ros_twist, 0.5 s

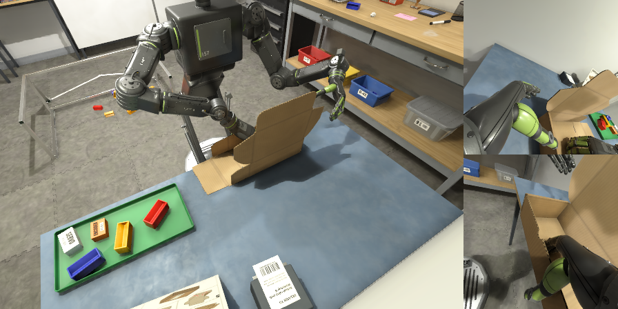R 421 -36 24, -19 6 -98, 63 78 -8, 96, tips 16 -7 123, 21 106 124, 4 105 125, -12 107 122, -28 104 102. L 531 244 171, 5 -94 -35, -99 -10 13, 96, tips 15 12 123, 21 -106 124, 4 -106 126, -12 -106 121, -28 -104 102. Base. Camera 1061 -405 760, -61 29 -74, 47 88 -4

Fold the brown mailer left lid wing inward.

right_twist: {linear: {x: 0.000, y: -0.001, z: 0.000}, angular: {x: 0.00, y: 0.00, z: 0.00}}
right_gripper: {position: 0.094}
right_thumb: {thumb_x: 0.000, thumb_y: 0.002, thumb_z: -0.001}
right_index: {index_x: 0.000, index_y: 0.000, index_z: 0.000}
right_middle: {middle_x: 0.000, middle_y: 0.002, middle_z: 0.000}
right_ring: {ring_x: 0.000, ring_y: 0.000, ring_z: 0.000}
right_little: {little_x: 0.000, little_y: 0.000, little_z: 0.000}
left_twist: {linear: {x: 0.009, y: -0.099, z: 0.004}, angular: {x: -0.05, y: -0.02, z: -0.04}}
left_gripper: {position: 0.096}
left_thumb: {thumb_x: 0.000, thumb_y: 0.000, thumb_z: 0.000}
left_index: {index_x: 0.000, index_y: 0.000, index_z: 0.000}
left_middle: {middle_x: 0.000, middle_y: 0.000, middle_z: 0.000}
left_ring: {ring_x: 0.000, ring_y: 0.000, ring_z: 0.000}
left_little: {little_x: 0.000, little_y: 0.000, little_z: 0.000}
cmd_vel: {linear: {x: 0.000, y: 0.000}, angular: {z: 0.000}}
